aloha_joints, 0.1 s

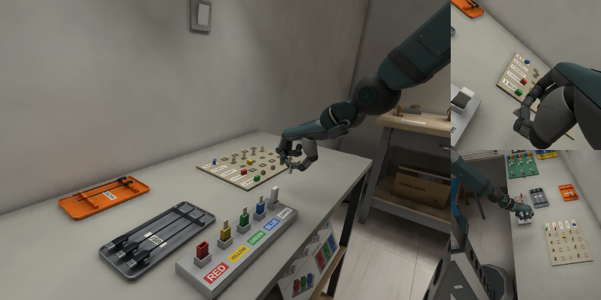R joints 97 6 136 -5 0, 19 -455 87, -1 -12 -99, -13 -98 12, 0, tips 18 38 106, 19 51 108, 7 45 63. Torso joints 517. Base. Camera 542 -220 328, -72 -60 -35, -66 75 5
[1.693, 0.096, 2.375, -0.095, 0.008, 0.00, 0.018, 0.038, 0.106, 0.019, 0.051, 0.108, 0.007, 0.045, 0.063, 0.517, 0.000, 0.000, 0.000]

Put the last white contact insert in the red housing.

[1.693, 0.096, 2.375, -0.095, 0.007, 0.00, 0.018, 0.043, 0.104, 0.020, 0.047, 0.105, 0.007, 0.045, 0.063, 0.517, 0.049, 0.000, 0.004]
